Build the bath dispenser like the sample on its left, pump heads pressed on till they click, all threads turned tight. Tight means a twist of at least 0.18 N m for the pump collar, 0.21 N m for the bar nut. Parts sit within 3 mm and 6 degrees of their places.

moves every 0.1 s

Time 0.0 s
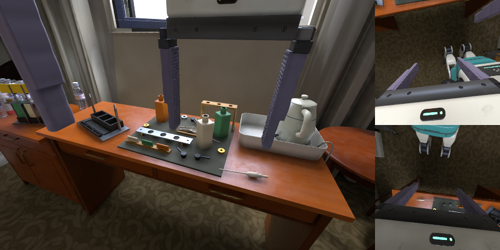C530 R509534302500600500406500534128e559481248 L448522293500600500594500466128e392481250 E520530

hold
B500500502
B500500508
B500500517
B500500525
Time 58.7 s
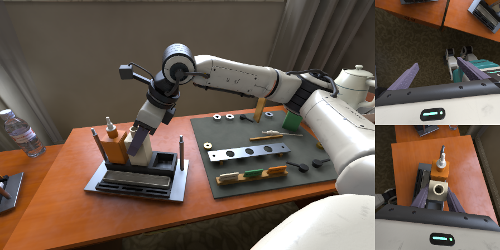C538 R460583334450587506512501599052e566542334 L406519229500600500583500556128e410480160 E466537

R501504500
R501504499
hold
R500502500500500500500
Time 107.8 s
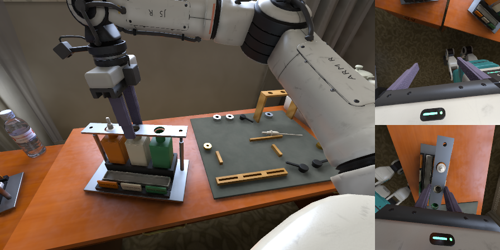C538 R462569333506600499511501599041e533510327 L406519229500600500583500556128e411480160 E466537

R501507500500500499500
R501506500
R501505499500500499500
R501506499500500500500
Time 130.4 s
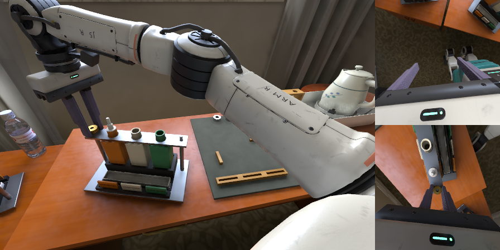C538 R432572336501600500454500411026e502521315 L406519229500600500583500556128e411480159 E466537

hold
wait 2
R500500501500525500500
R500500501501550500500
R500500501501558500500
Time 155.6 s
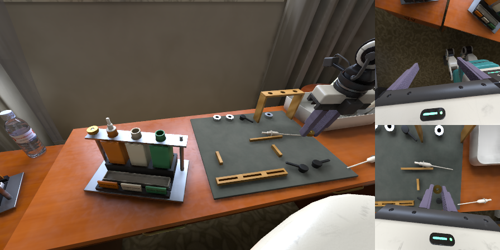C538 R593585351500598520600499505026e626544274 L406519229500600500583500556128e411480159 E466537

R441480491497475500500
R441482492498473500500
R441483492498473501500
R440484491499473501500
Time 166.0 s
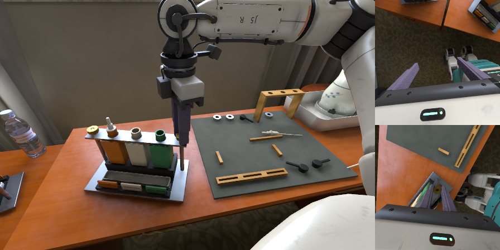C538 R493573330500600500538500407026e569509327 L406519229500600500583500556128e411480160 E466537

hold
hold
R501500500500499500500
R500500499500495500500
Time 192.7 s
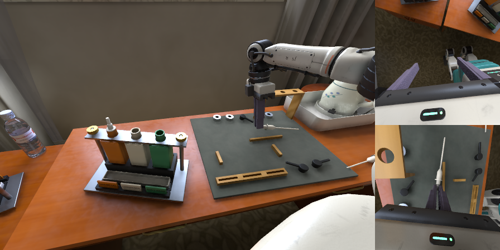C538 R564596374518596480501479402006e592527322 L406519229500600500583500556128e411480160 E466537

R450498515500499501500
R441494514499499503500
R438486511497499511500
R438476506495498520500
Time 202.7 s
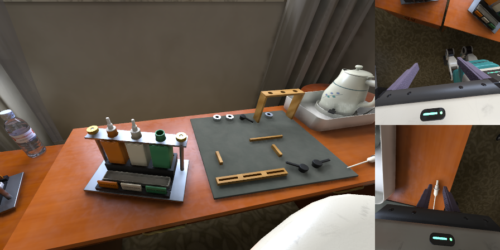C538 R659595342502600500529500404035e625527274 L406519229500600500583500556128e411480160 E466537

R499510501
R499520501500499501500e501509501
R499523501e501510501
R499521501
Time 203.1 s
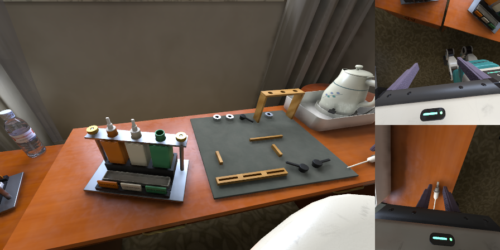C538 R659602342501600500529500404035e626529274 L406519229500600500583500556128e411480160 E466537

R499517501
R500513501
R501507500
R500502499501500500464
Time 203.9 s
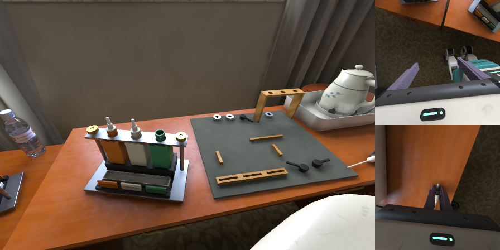C538 R659607343501600501530501404012e626530274 L406519229500600500583500556128e411480160 E466537

hold
R500499500
R500492500
R499484499
R495482499
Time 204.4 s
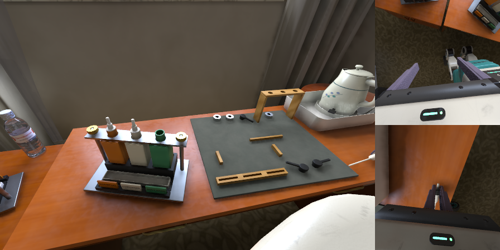C538 R659604342501600501530501404012e626529274 L406519229500600500583500556128e411480160 E466537

R487484499499499501500
R473485499499497502500
R458484498499494503500e502496488
R446482497498488506500e501497490
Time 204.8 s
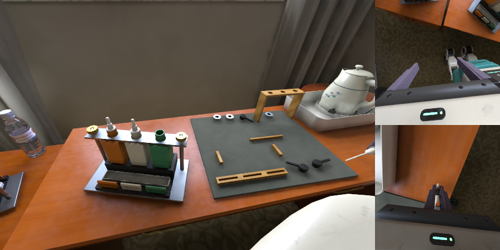C538 R650597342500600501533501405012e626527270 L406519229500600500583500556128e411480160 E466537

R440481497497481510500e500499496
R436481496497473514500e500503503
R434481495498467517500e500507507
R433481494500464520500e500510510
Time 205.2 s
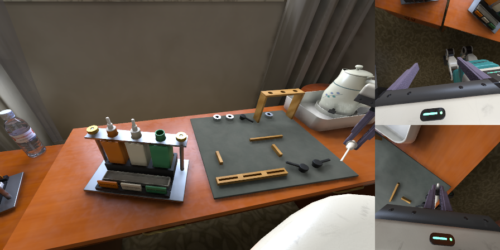C538 R620588340483598494566507425012e626527270 L406519229500600500583500556128e411480160 E466537

R433480493502462522500e499506512
R434479493504462524500e498502511
R435478492506464525500e498506513
R435477492509465526500e499513511
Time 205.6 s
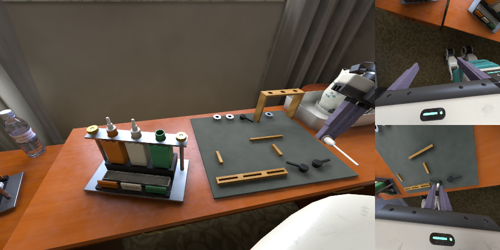C538 R592579336458589482589536471012e626529274 L406519229500600500583500556128e411480160 E466537

R435475492512466527500e499515512
R436473493514468528500e498513512
R437472494516470528500e497513514
R438470494518472529500
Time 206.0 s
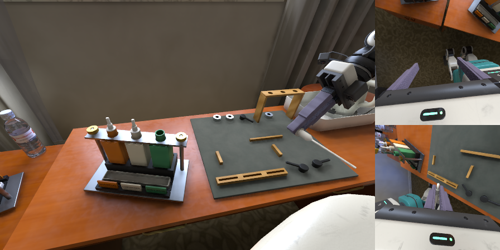C538 R564568333437573473569569522012e625536280 L406519229500600500583500556128e411480160 E466537

R439466495519474530500
R441464497521476531500
R443463499523479531500
R444461500524482532500
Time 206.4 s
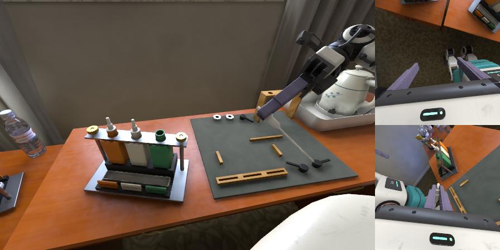C538 R539553331420550465519575563012e622539288 L406519229500600500583500556128e411480160 E466537

R445460501525484532500
R446459502526487532500
R446460503526490533500
R445462503525493531500
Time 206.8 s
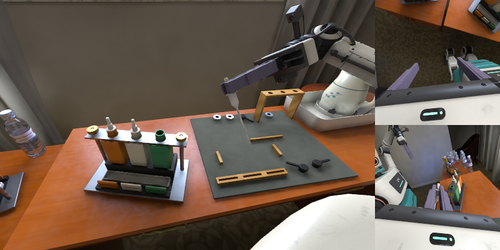C538 R515535331411523461473543586012e617539298 L406519229500600500583500556128e411480160 E466537

R443466502523495528500
R441474500519498522500
R441484499514500517500
R449496497508500511500
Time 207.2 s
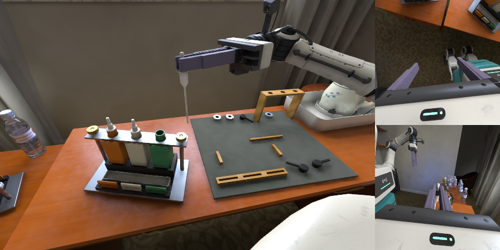C538 R490524331409503459460505591012e607538311 L406519229500600500583500556128e411480160 E466537

R460508496504501505500
R476514498
R490515499
R498510500500500500500
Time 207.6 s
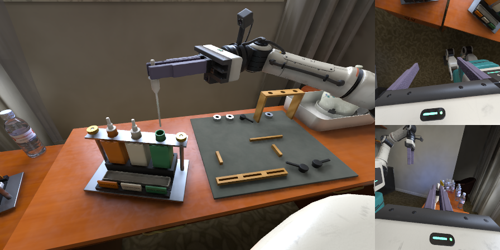C538 R478528329408500460460499592012e602539316 L406519229500600500583500556128e411480160 E466537

hold
hold
hold
hold
R500504500
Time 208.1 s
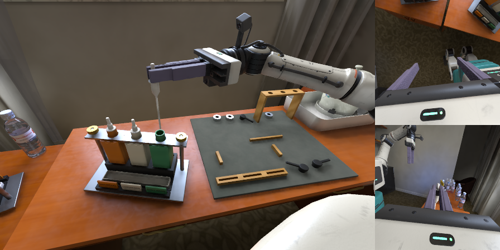C538 R478529330408500460460499592012e602539316 L406519229500600500583500556128e411480160 E466537

R500508500500500501500
R500511500499500502500
R500513500
R500520500499500501500
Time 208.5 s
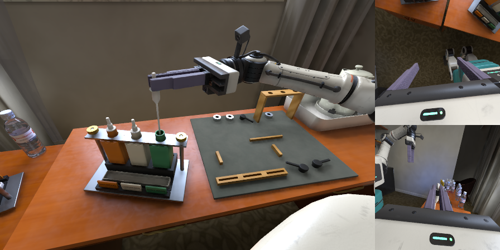C538 R478534329408498460460499592012e602540315 L406519229500600500583500556128e411480160 E466537

R500527500e501502500
R500533501e500502501
R500534501
R499532500
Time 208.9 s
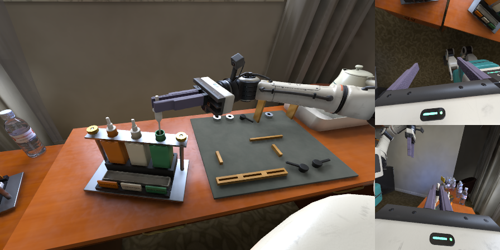C538 R478549330408497460460500592012e602542316 L406519229500600500583500556128e411480159 E466537

R500528500
R500520500
R500514500
R500512500
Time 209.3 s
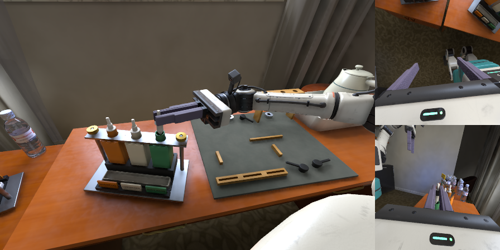C538 R478557330408497460460500592012e601544316 L406519229500600500583500556128e411480160 E466537

R500512500
R500512500
R501514499
R501512499
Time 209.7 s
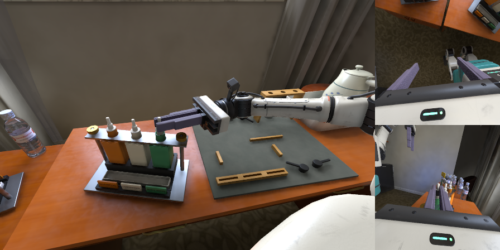C538 R477562330408497460460499592012e601545317 L406519229500600500583500556128e411480160 E466537

R501510499
R501507500
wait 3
R501500499
R500499499500500500512
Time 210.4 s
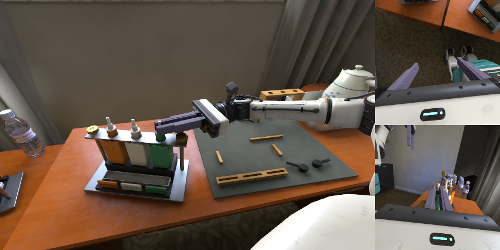C538 R477564330408497460460499592012e600546317 L406519229500600500583500556128e411480160 E466537

hold
hold
hold
hold
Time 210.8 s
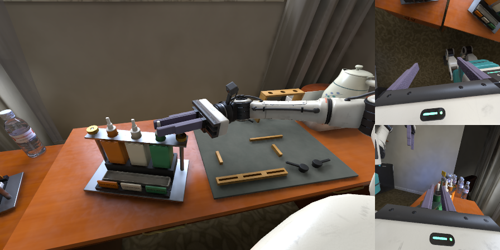C538 R477564330408497460460499592024e600546317 L406519229500600500583500556128e411480160 E466537

hold
R500499500
R500492500
R500483500
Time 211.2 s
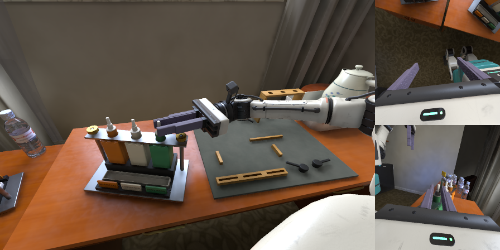C538 R477564330408497460460500592024e600546317 L406519229500600500583500556128e411480160 E466537

R501476501
R503474504501500500532
R511480515502500497500
R519487527503500492500
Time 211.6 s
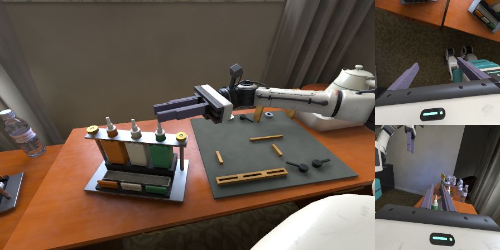C538 R479553333408500460460499592024e602543316 L406519229500600500583500556128e411480160 E466537

R527498537508499483500
R533510545512500473500e491485508 Le500500500
R536520550515500466500e484481512
R538528552517500463500
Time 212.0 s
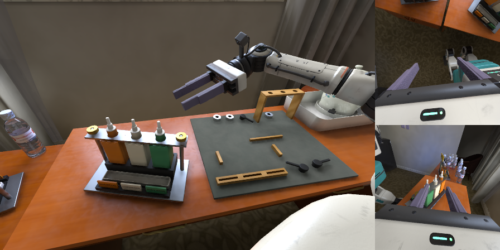C538 R493556351415538463459498591056e598537319 L406519229500600500583500556128e411480160 E466537

R539532552517501462500
R541533552517501461500
R542533552517500461500
R542532552517499461500e461476514
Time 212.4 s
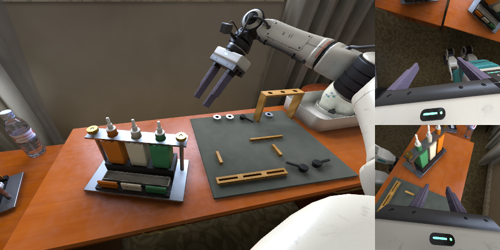C538 R511569374451585479459499591056e584529327 L406519229500600500583500556128e411480160 E466537

R541534550516500463500
R538535547515500466500
R530538540511499476500
R522537530507499487500
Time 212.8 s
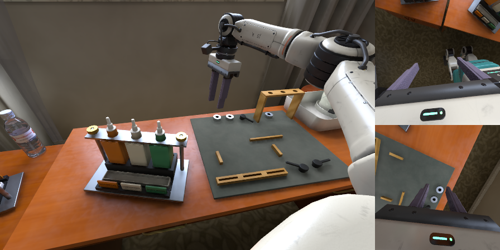C538 R527584394495600498459500591056e569525332 L406519229500600500583500556128e411480160 E466537

R513533517503499494500
R504525507
R500513502
R500504500
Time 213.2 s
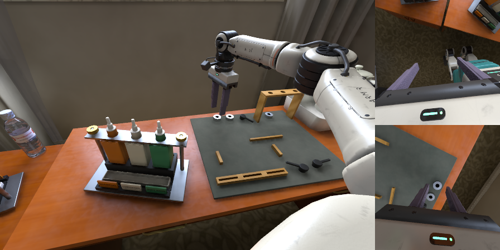C538 R530594398500600500458500591056e567529333 L406519229500600500583500556128e411480160 E466537

hold
hold
hold
R500509500
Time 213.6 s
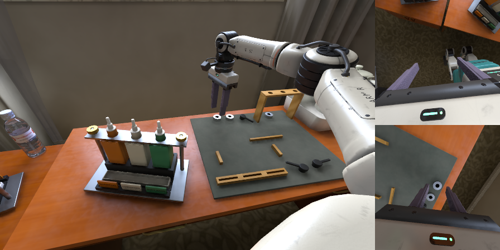C538 R530595398500600500458499591056e567529333 L406519229500600500583500556128e411480160 E466537

R501518500
R501521500
R500519500
R500515500
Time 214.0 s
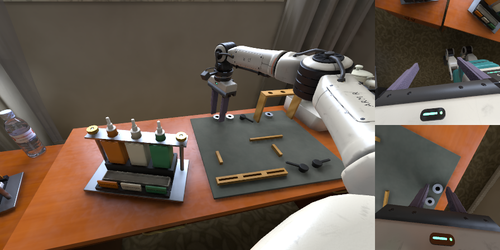C538 R530603398500600500458500591056e568532333 L406519229500600500583500556128e411480160 E466537

R500511501
R500506500
R499502500500500500460
R500500500500500500460
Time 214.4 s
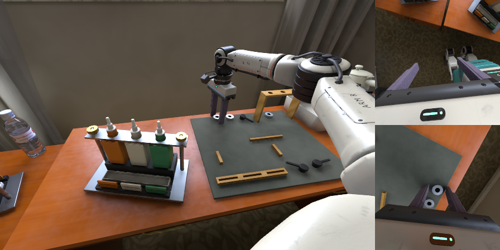C538 R530606399500600500458500591056e568533333 L406519229500600500583500556128e411480160 E466537

R500500500500500500460
hold
R500500500500500500461
hold
R500498500
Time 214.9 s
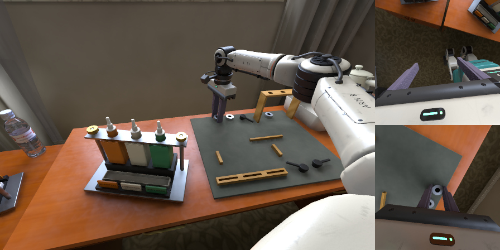C538 R530606398500600500458500591033e568533333 L406519229500600500583500556128e411480160 E466537

R500491500
R499483499
R493476494
R485471487
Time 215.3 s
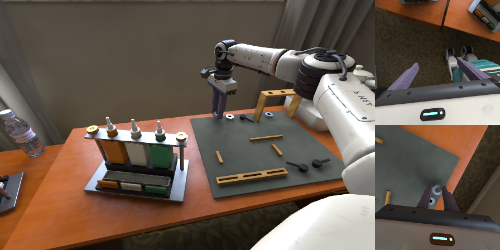C538 R529599397500600500458500591033e568531333 L406519229500600500583500556128e411480160 E466537

R474465479
R466461472500499500500
R460463468499493500500e491480498
R457466467499486500500
